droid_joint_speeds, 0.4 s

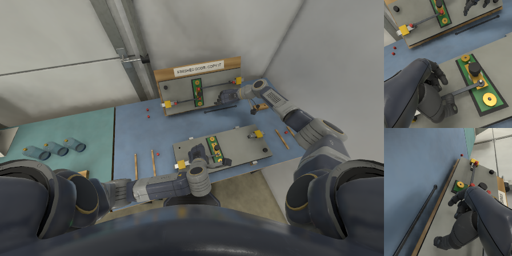R joints 39 63 -86 47 118 -54 -130, 638 -186 78, 57 14 -81, -25 97 0, 49, tips 15 3 125, 15 91 125, 6 44 74, -10 40 66, -21 39 60. L joints 35 12 -115 109 -30 -92 101, 295 -64 76, 11 -30 -95, -96 -29 -2, 10, tips 18 -29 107, 18 -65 108, 7 -43 74, -10 -40 66, -22 -39 59. Torso joints 698. Base. Head 0 60. Camera 100 -1 692, 50 0 -87, 0 -100 0

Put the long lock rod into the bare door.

[0.00, 0.00, 0.00, 0.00, 0.00, 0.00, 0.00, 0.49, 0.000, 0.000, 0.000, 0.000, 0.000, 0.000, 0.000, 0.000, 0.000, 0.000, 0.000, 0.000, 0.000, 0.000, 0.000, 0.00, 0.00, 0.00, 0.00, 0.00, 0.00, 0.00, 0.49, 0.000, 0.071, 0.047, 0.000, -0.077, 0.046, -0.005, -0.055, 0.106, 0.000, 0.000, 0.000, 0.000, 0.000, 0.000, 0.000, 0.000, 0.000, 0.000, 0.00, 0.00]
